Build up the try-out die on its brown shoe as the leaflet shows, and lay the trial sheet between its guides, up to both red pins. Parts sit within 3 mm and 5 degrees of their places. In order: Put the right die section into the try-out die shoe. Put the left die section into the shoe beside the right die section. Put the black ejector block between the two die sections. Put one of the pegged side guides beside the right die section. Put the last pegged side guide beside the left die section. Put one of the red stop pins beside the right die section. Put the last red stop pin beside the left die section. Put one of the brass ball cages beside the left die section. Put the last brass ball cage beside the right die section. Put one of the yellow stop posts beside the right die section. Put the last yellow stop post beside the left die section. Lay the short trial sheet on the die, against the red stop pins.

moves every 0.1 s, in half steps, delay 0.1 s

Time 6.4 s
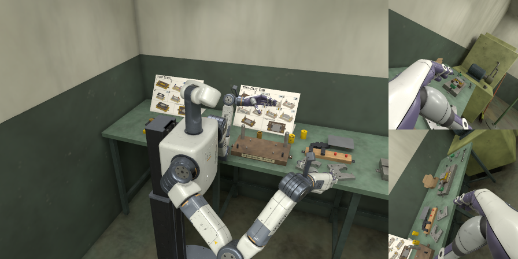C529 R607666468516524596595524479096t515488623i521606624m504606625r487607622l472604602e529717415 L596679625558523422419528448096t515512623i521394624m504394625r487393622l472396602e534752621

hold
B500500502
B500500506
B500500511
B500501517
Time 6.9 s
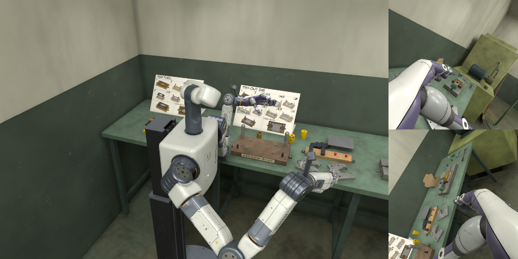C529 R608666470514524596595524480096t515488623i521606624m504606625r487607622l472604602e531717416 L595679627560524423420528447096t515512623i521394624m504394625r487393622l472396602e532752622

B500501523
B500501530
B500502535
B500502540
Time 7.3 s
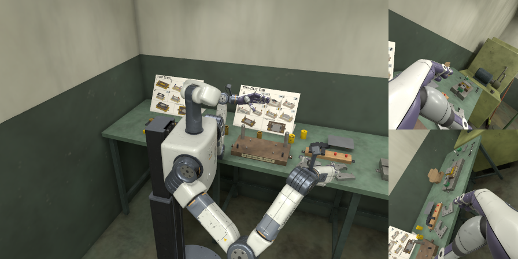C529 R613666481506524597596524488096t515488623i521606624m504606625r487607622l472604602e541717421 L586679636566524429425528440096t515512623i521394624m504394625r487393622l472396602e525752626

B500502545
B501502550
B501503555
B500503560
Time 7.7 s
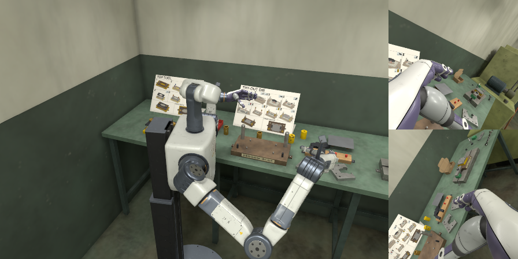C529 R618666498494524597597524500096t515488623i521606624m504606625r487607622l472604602e553717428 L573679649574523437433528431096t515512623i521394624m504394625r487393622l472396602e515752631

B501503564
B501504568
B501504571
B502504574
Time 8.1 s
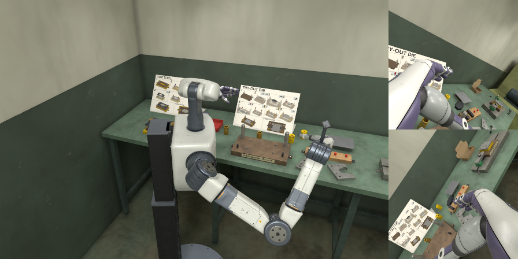C529 R623666530473524593595524522096t515488623i521606624m504606625r487607622l472604602e576717449 L546679667586523455450528418096t515512623i521394624m504394625r487393622l472396602e491752637

B502504578
B502504579
B503504583
B503505583
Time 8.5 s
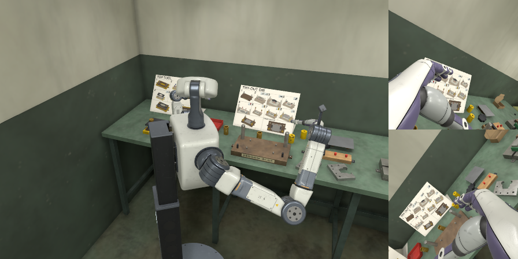C529 R621666565451524584587524544096t515488623i521606624m504606625r487607622l472604602e595717474 L514679680594523477471528409096t515512623i521394624m504394625r487393622l472396602e467752637

B504505586
B504504587
B504504587
B504503586
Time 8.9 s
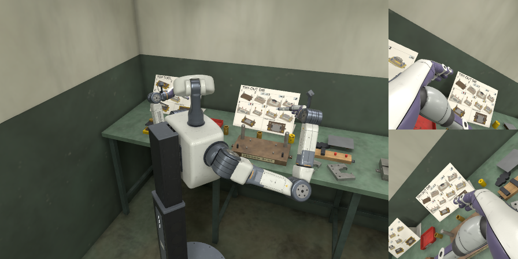C529 R610666601431524569573524564096t515488623i521606624m504606625r487607622l472604602e608717507 L477679684597524502495528404096t515512623i521394624m504394625r487393622l472396602e443752631

B505503587
B505503588
B505503586
B505503584
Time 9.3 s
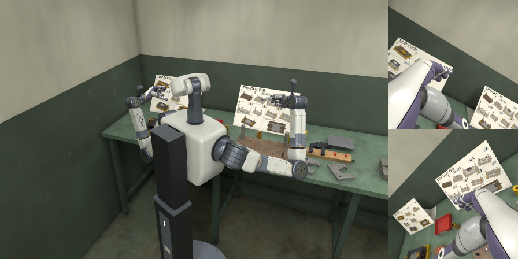C529 R594666629418524551556524579096t515488623i521606624m504606625r487607622l472604602e613717532 L445679680594524524517528405096t515512623i521394624m504394625r487393622l472396602e427752623

B505502582
B505501581
B504501577
B504501574
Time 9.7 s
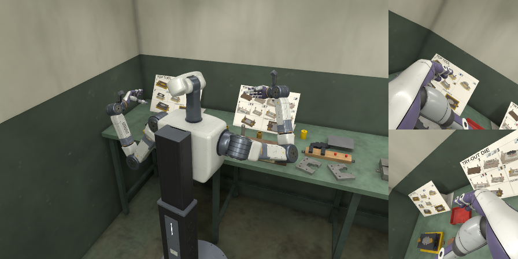C529 R568666656407524528533524591096t515488623i521606624m504606625r487607622l472604602e610717572 L410679666584524548542528413096t515512623i521394624m504394625r487393622l472396602e406752603

B504501572
B504500567
B503500564
B503500558
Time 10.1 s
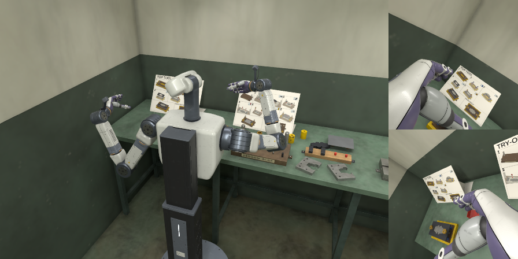C529 R546666670403524510516524596096t515488623i521606624m504606625r487607622l472604602e604717592 L390679651574523563557528422096t515512623i521394624m504394625r487393622l472396602e398752590

B502500555
B502500550
B502499545
B502499540
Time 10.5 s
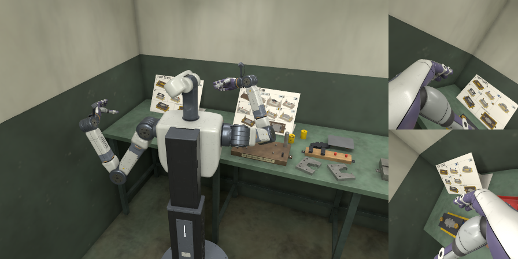C529 R526666678403524495501524597096t515488623i521606624m504606625r487607622l472604602e595717612 L374679634563523574568528432096t515512623i521394624m504394625r487393622l472396602e392752575

B502500535
B501500529
B501500523
B500500517
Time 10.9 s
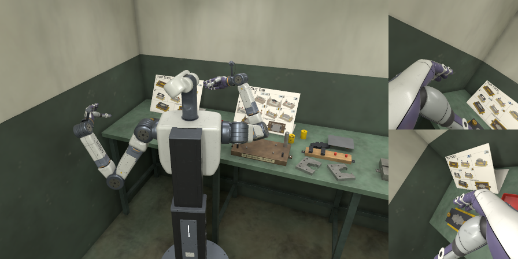C529 R513666682404524485491524597096t515488623i521606624m504606625r487607622l472604602e588717623 L366679623556523580574528439096t515512623i521394624m504394625r487393622l472396602e390752566

B500500511
B500500506
hold
hold
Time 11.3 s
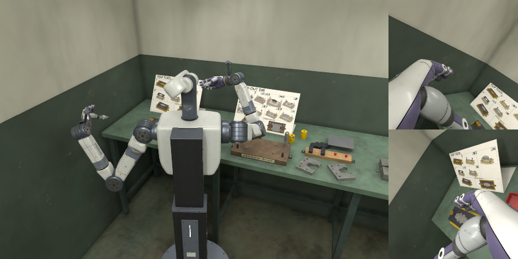C529 R509666682404524483488524596096t515488623i521606624m504606625r487607622l472604602e585717627 L364679619554523581576528442096t515512623i521394624m504394625r487393622l472396602e389752562

hold
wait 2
E493500
E475500
E450501
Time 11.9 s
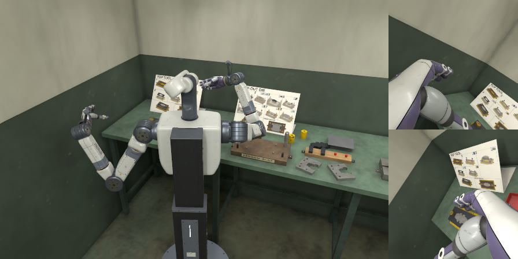C529 R509666682404524483488524596096t515488623i521606624m504606625r487607622l472604602e585717627 L364679620554523581576528442096t515512623i521394624m504394625r487393622l472396602e389752562

E422501
E395502
E372502
E353502
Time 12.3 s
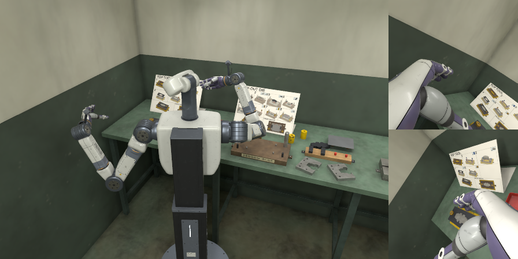C529 R509666682404524483488524596096t515488623i521606624m504606625r487607622l472604602e585717627 L364679620554523581576528442096t515512623i521394624m504394625r487393622l472396602e389752562

E337502
E327502
E325502
E327502
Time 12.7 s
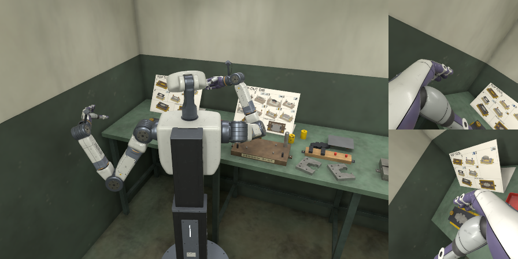C529 R509666682404524483488524596096t515488623i521606624m504606625r487607622l472604602e585717627 L364679620554523581576528442096t515512623i521394624m504394625r487393622l472396602e389752562

E335502
E350502
E369502
E393502
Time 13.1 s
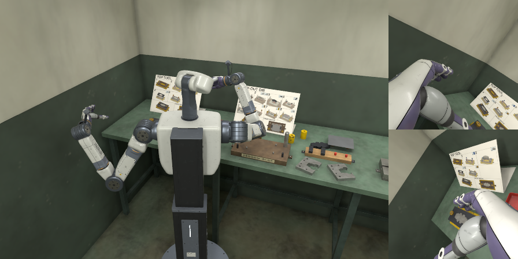C529 R509666682404524483488524596096t515488623i521606624m504606625r487607622l472604602e585717627 L364679620554523581576528442096t515512623i521394624m504394625r487393622l472396602e389752562

E420501
E450501
hold
hold
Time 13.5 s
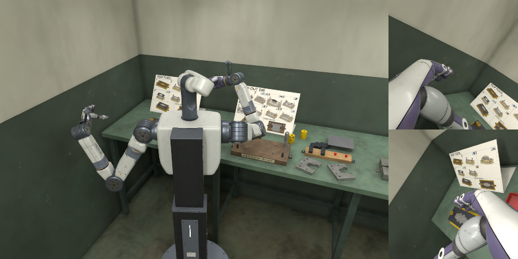C529 R509666682404524483488524596096t515488623i521606624m504606625r487607622l472604602e585717627 L364679620554523581576528442096t515512623i521394624m504394625r487393622l472396602e389752562

hold
hold
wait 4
R501498498498500503500
R502496497493500507500e508500496
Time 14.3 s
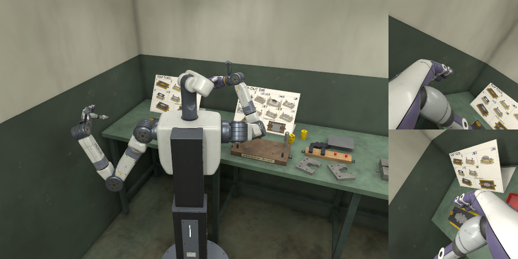C529 R509666682404523483488524596096t515488623i521606624m504606625r487607622l472604602e585718627 L364679620554523581576528442096t515512623i521394624m504394625r487393622l472396602e389752562

R502494494488500514500e513500492
R503492492483500517500e518502488
R505490489479500522500e520502485
R510486490473500528500e525502481
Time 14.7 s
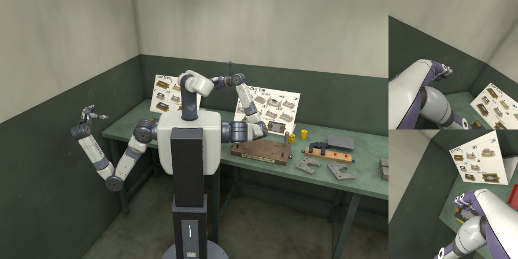C529 R510663680402509481485534593096t515488623i521606624m504606625r487607622l472604602e588718624 L364679620554523581576528442096t515512623i521394624m504394625r487393622l472396602e389752562

R512482489468498531500e528502481
R516480487460498536500e533500477
R521478488455498539500e537500472
R527476490450498543500e537500468
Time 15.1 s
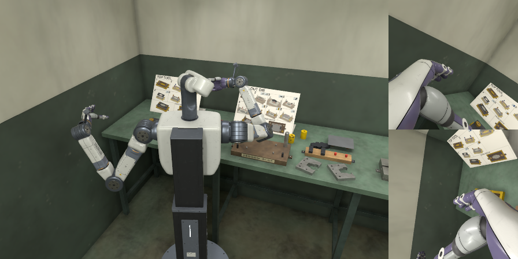C529 R513658678404479482473553580096t515488623i521606624m504606625r487607622l472604602e595718620 L364679620554523581576528442096t515512623i521394624m504394625r487393622l472396602e389752562

R532476493442498547500e540498464
R538476498434498552500e545496461
R547476503428496554500e544496458
R555478509422496558500e545492453
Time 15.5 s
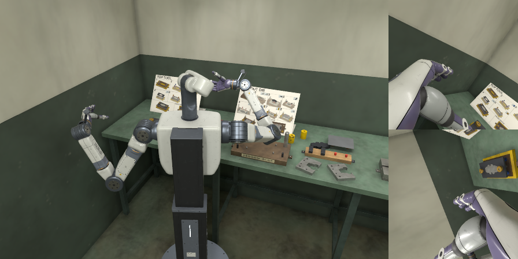C529 R522651678420440500448570549096t515488623i521606624m504606625r487607622l472604602e604717611 L364679620554523581576528442096t515512623i521394624m504394625r487393622l472396602e389752562

R562484517417496562500e549486449
R570492522412494565500e547484447
R575500529407494569500e545482446
R582512536402494573500e543480442
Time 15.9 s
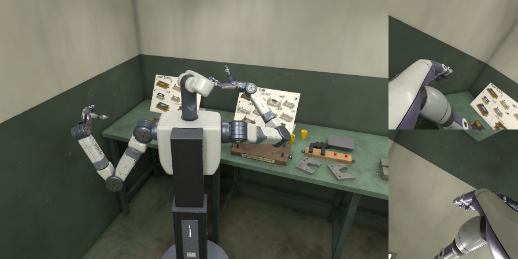C529 R535648683448423538420559509096t515488623i521606624m504606625r487607622l472604602e612715603 L364679619554523581576528442096t515512623i521394624m504394625r487393622l472396602e389752562

R587526539400496576500e542474441
R593538539399498581500e540470440
R597552536397500587500e538466439
R596568534399504591500
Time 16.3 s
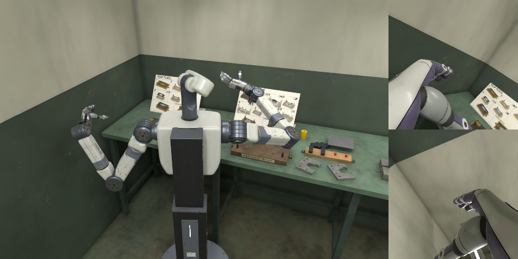C529 R558658695488461591402490483096t515488623i521606624m504606625r487607622l472604602e624707587 L364679620554523581576528442096t515512623i521394624m504394625r487393622l472396602e389752562

R596580526402510595500
R597592515402516597500
R596600502405522600500
R596606489409530602500
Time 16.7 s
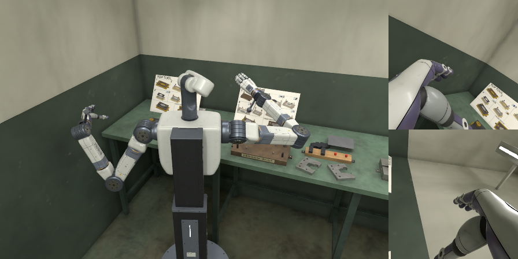C529 R580679699502530595434429524096t515488623i521606624m504606625r487607622l472604602e630697575 L364679620554523581576528442096t515512623i521394624m504394625r487393622l472396602e389752562

R593612475413540603500e517444441
R589612460421550598500e512438448
R590610446424558593500
R591604430429568587500
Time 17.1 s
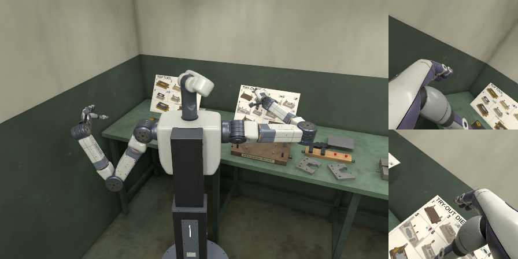C529 R599705690488577562508438578096t515488623i521606624m504606625r487607622l472604602e632684563 L364679620554523581576528442096t515512623i521394624m504394625r487393622l472396602e389752562

R592598415435576579500
R594590402439586569500
R599578391442592557500
R597562383447594544500e490436473
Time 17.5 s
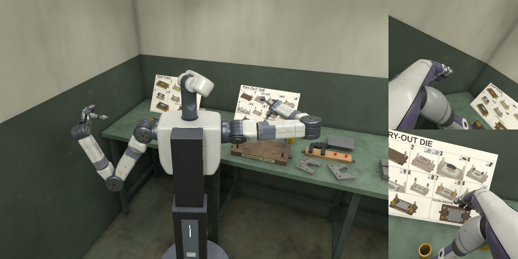C529 R619725669472589536574496567096t515488623i521606624m504606625r487607622l472604602e632671554 L364679620554523581576528442096t515512623i521394624m504394625r487393622l472396602e389752562

R596546377452594530500e487434476
R589526377456588518500e485440482
R581508381460582508500e486448485
R571496389466574500500e486454492
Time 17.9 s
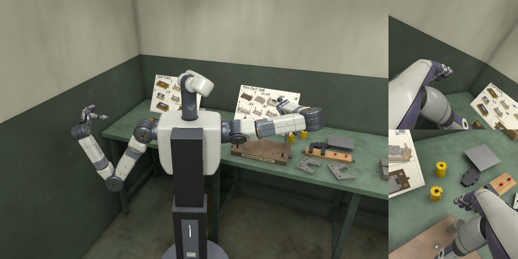C529 R636732645475594525597522511096t515488623i521606624m504606625r487607622l472604602e630660550 L364679620554523581576528442096t515512623i521394624m504394625r487393622l472396602e389752562

R560486398469566495500e486458495
R551478406471560492500e487462498
R540472418475552490500e487466501
R532470430478544489500e488470504
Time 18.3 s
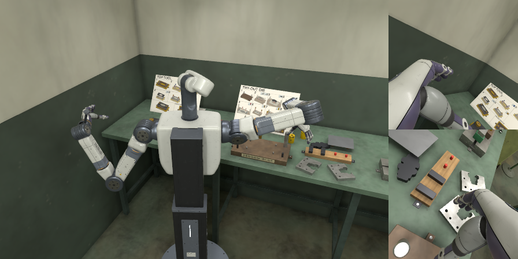C529 R650728621490599512589515456096t515488623i521606624m504606625r487607622l472604602e625648548 L364679620554523581576528442096t515512623i521394624m504394625r487393622l472396602e389752562

R526472442483536490500
R521474453485530490500
R514478463489524492500
R510482473492518494500
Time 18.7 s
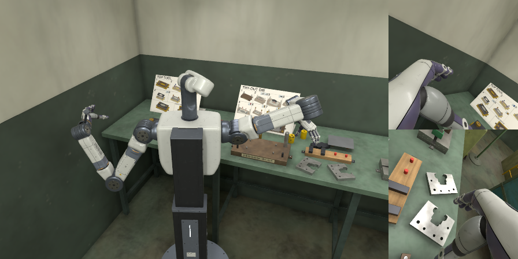C529 R654723611498600503578504437096t515488623i521606624m504606625r487607622l472604602e624644549 L364679620554523581576528442096t515512623i521394624m504394625r487393622l472396602e389752562

R507488483495512497500
R503496492
hold
hold
hold
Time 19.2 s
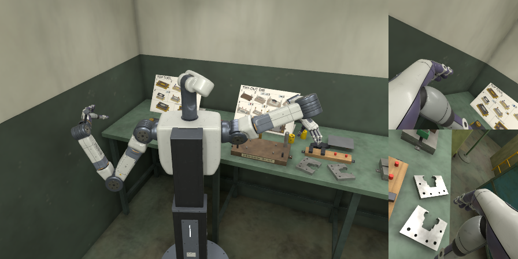C529 R655721608500600501573500432096t515488623i521606624m504606625r487607622l472604602e623643549 L364679620554523581576528442096t515512623i521394624m504394625r487393622l472396602e389752562

hold
Ri501500500r500492501l500498501
Ri502500500m501500500r500462496l502480507
Ri502500500m502500500r502438471l505449498
Rr502448450l507439471
Rr503476452l505461452
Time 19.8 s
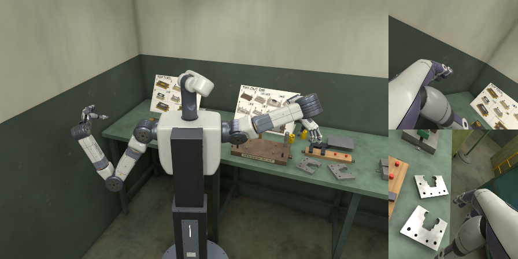C529 R655721608500600501573501432096t515488623i523606624m506606625r489544592l477551598e623643549 L364679620554523581576528442096t515512623i521394624m504394625r487393622l472396602e389752562

Rl502488463
Rl500502486
Rl501500498
R500508500t500511501i500485501m500488500l500500497
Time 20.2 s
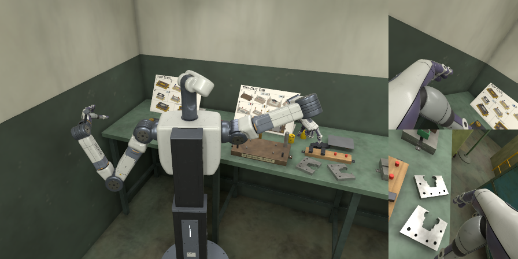C529 R655721608500600500573501432096t515488623i523606624m506606625r490540567l479539562e623643549 L364679620554523581576528442096t515512623i521394624m504394625r487393622l472396602e389752562

R500522500t500512501l500500497
R500542500t500513501i501488500m500488500
R500562500t500512500m500488500
R500578500498500499500t500505500i500495500m500494500
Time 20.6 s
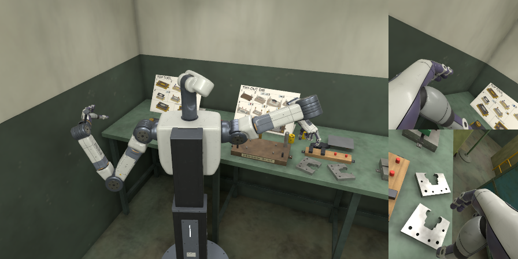C529 R655729608500600500573501432071t515504625i524589625m506590625r490540566l479539560e625646550 L364679620554523581576528442096t515512623i521394624m504394625r487393622l472396602e389752562

R500586500t500504500i500495500m500495500
R500586500t500505500i500497500r500500499
R500580500t501519499i499492500m500491499r500500498l500500498
R500566500t500505500i500497500m500497500r500500499l501500500
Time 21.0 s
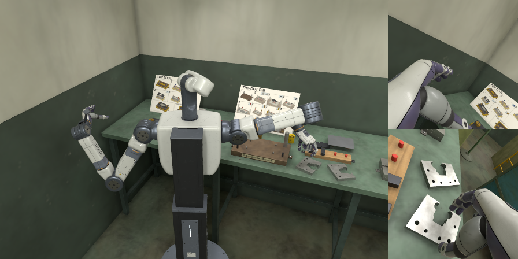C529 R655745608500600500573500432060t515510625i524585625m506585625r490540566l479539559e628654554 L364679620554524581576528442096t515512623i521394624m504394625r487393622l472396602e389752562

R500548500t500496500i500501500m500501500r500500501l500500501
R500528500l500500501
hold
hold
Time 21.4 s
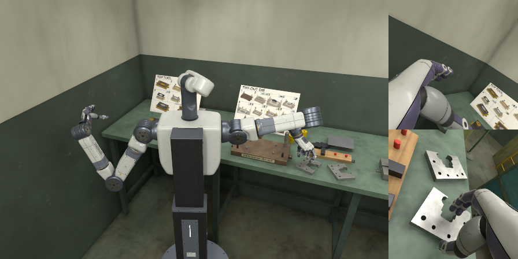C529 R655754608500600500573500432059t515510625i524584625m506584625r490540566l478539560e630662556 L364679620554524581576528442096t515512623i521394624m504394625r487393622l472396602e389752562

hold
R500500500
R500502500t500501500
R501512498t500508500i500497500m500497500r500500499
R501524498t500502500i500498500
R501532498t500510499i500495500m500495499l500500499
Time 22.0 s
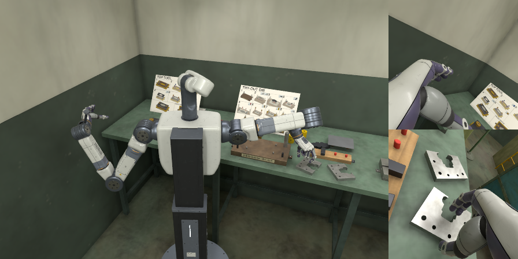C529 R655755608500600500573500432057t515511625i524584625m506584625r490540566l478539560e630662556 L364679620554523581576528442096t515512623i521394624m504394625r487393622l472396602e389752562

R501536498t500498500i500499500m500499500l501500500
R500532500r500500501
R500526500502500501500
R500514500i500501500
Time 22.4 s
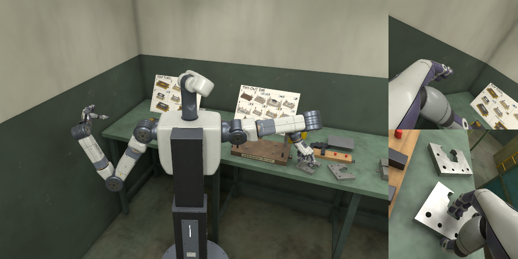C529 R655763607500600500573500432053t515513625i524581625m506581625r490540566l479539559e632668557 L364679620554523581576528442096t515512623i521394624m504394625r487393622l472396602e389752562

R500506500
hold
Rm501501500
Rt500505500i500495500m501495500
hold
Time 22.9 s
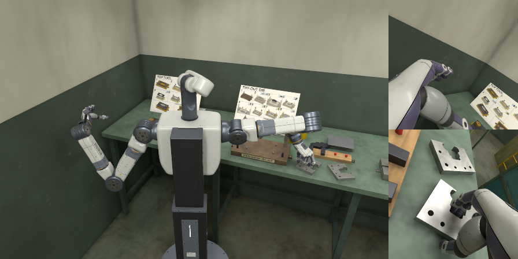C529 R656764607500600500573500432054t515512625i524581625m506581625r490540566l479539560e632668557 L364679620554523581576528442096t515512623i521394624m504394625r487393622l472396602e389752562

Rt500505500i500495500m500495500
Rt500504500i500495500m500495500
Rt500504500i500495500m500495500
Rt500504500i500495500m500495500
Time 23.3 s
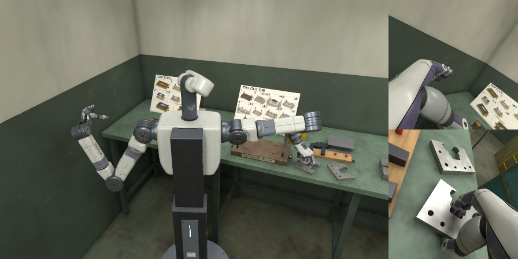C529 R655764607500600500573500432042t515517625i524575626m507574625r490540566l479539560e632668557 L364679620554523581576528442096t515512623i521394624m504394625r487393622l472396602e389752562

Rt500505500i500495500m499500500
Rt500505500i500494500
Rt500507499i500496499m500496499r500500499
Rt501520495i499490497m500490497r500500497l500500498
Rt503532490i498484496m500484495
Rt503534488i498483495m499484494r500500497l500500497
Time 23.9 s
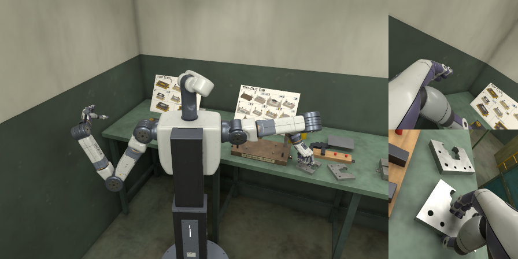C529 R656764607500600500573501432037t515520625i524572625m506572625r490540565l479539559e632668557 L364679620554523581576528442096t515512623i521394624m504394625r487393622l472396602e389752562

Rt503534488i498481495m499483494r500500497
Rr500500497l501500498
R500500500r500500497l501501498
R501496498504498505500r500500497l501501498
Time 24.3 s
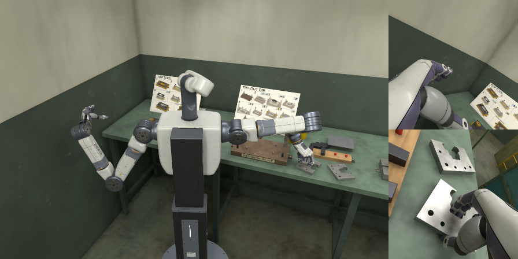C529 R655764607500600500573500432035t515521624i524572625m506572625r491540561l479540555e632668557 L364679620554523581576528442096t515512623i521394624m504394625r487393622l472396602e389752562

R503490495509494511500l500500498
R505482493516488519500r499501498l500500498
R507474490520484524500
R508468489522484528500
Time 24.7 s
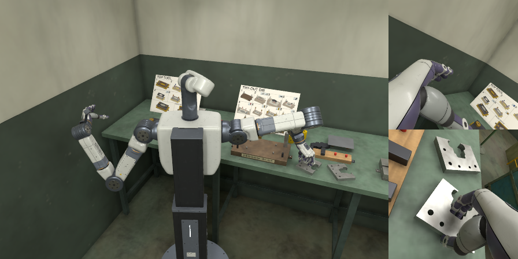C529 R656762607490599508576513437035t517521625i524571625m506570625r490540558l479540553e630661556 L365679620554524581576528442096t515512623i521394624m504394625r487393622l472396602e389752562

R511470488522482528500m500485495r500501499l500501499
R512472489522482528500
R514474490521482529500
R516476492520482531500t499535488r500501499l500501499
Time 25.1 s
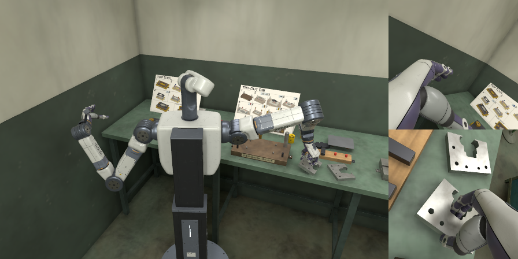C529 R657757605468593520578537450035t518521625i524572625m506571625r490541557l479541552e627651550 L365679620554523581576528442096t515512623i521394624m504394625r487393622l472396602e389752562

R519474491518482530500
R519476491517482532500
R519480491515482530500t499534488m499484494r499501499
R520482492515480530500
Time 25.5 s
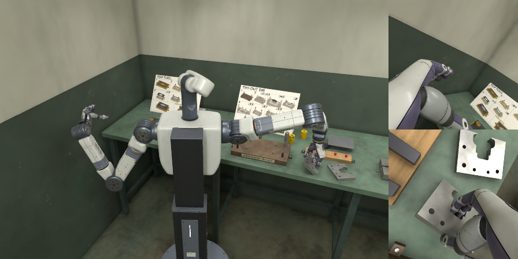C529 R660752603443578526571562467035t517521625i524572625m506571625r490542556l478542551e626654543 L365679620554524581576528442096t515512623i521394624m504394625r487393622l472396602e389752562

R521478495515482530500
R517448497512486525500
R508414499507490515500
R502388497504494505500t502528490i497477493m499477491r500501500
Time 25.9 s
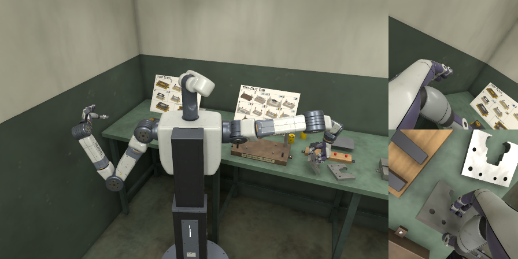C529 R664743602428565525561576479035t513525623i525575626m506576627r489542556l478542551e627658541 L366678620554524581576528442096t515512623i521394624m504394625r487393622l472396602e389752562

R499372494502496501500
R496372499500494500500
R494382505498488499500
R486406512498476499500
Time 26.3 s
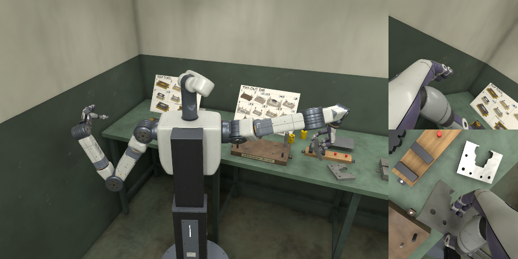C529 R663719602426564521561577482035t513525623i524575626m506576627r490543556l478542551e625652538 L365679619554524581576528442096t515512623i521394624m504394625r487393622l472396602e389752562

R482422519500466500500
R475446522500462500500
R475462522501462498500t505527491i498476493
R475478522501460498500e505504518
